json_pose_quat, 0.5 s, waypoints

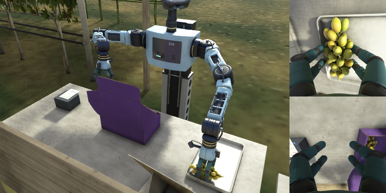R 395 -294 199, 15 0 -99, 0 100 0, 49, tips 19 -33 131, 19 33 131, -19 33 131, -19 -33 131. L 632 442 36, 21 8 -97, -98 5 -21, 48, tips 19 32 131, 19 -32 131, -19 -36 131, -19 34 131. Base. Camera 1341 543 856, -73 -42 -53, -49 87 -1
{"right": {"position": [0.395, -0.294, 0.199], "rotation": [0.074, 0.001, 0.997, 0.000], "gripper": 0.049, "thumb": [0.019, -0.033, 0.131], "index": [0.019, 0.033, 0.131], "middle": [-0.019, 0.033, 0.131], "ring": [-0.019, -0.033, 0.131]}, "left": {"position": [0.632, 0.442, 0.036], "rotation": [0.106, -0.687, 0.717, -0.044], "gripper": 0.048, "thumb": [0.019, 0.032, 0.131], "index": [0.019, -0.032, 0.131], "middle": [-0.019, -0.036, 0.131], "ring": [-0.019, 0.034, 0.131]}, "base": [0.000, 0.000, 0.000]}

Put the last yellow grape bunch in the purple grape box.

{"right": {"gripper": 0.050, "index": [0.019, 0.033, 0.130]}, "left": {"position": [0.614, 0.412, 0.127], "rotation": [0.068, -0.636, 0.768, -0.024], "gripper": 0.033, "thumb": [0.019, 0.024, 0.130], "index": [0.019, -0.017, 0.128], "middle": [-0.019, -0.020, 0.129], "ring": [-0.019, 0.017, 0.128]}}
